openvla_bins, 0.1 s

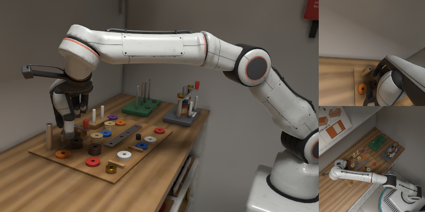R -273 75 772, -9 94 32, -49 -32 81, 29, tips 23 31 156, 23 101 157, 9 61 105, -14 57 94, -31 55 85. Base. Camera 1276, 9 -95 -31

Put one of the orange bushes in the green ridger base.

128 132 128 128 128 128 54 128 128 128 128 128 128 128 128 128 128 128 128 128 128 128 128 128 128
